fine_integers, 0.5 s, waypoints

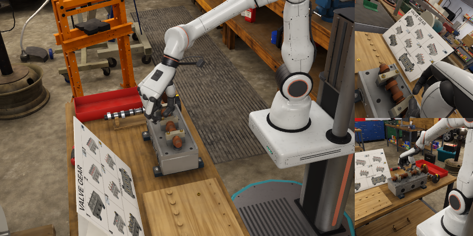R 564 -6 152, -1 0 -100, 87 50 -1, 3, tips 25 49 155, 25 84 157, 10 62 96, -14 58 83, -31 56 76. Base. Camera 758 1172 958, -17 -81 -56, -97 24 -5
56393,-585,15166,-15609,-27088,56,259,2462,4900,15498,2527,8377,15712,957,6201,9570,-1410,5837,8342,-3093,5639,7575,0,0,0

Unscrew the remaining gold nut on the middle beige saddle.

56255,-614,15187,-21344,-23027,19,134,2468,4931,15498,2495,8374,15701,884,6052,10388,-1407,5822,9097,-3063,5606,8146,-5,-5,-2
